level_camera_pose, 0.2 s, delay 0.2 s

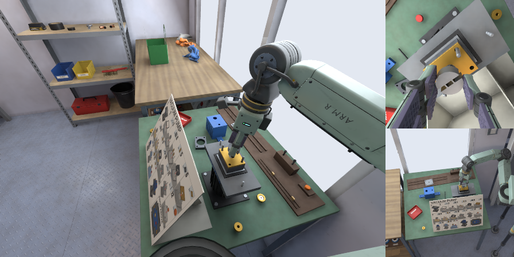R 125 350 314, -11 99 5, -42 0 -91, 34. Base. Head 0 42. Camera 586, 0 67 74, 100 0 0
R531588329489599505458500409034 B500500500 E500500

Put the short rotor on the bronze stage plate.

R531588328489599505458500409000
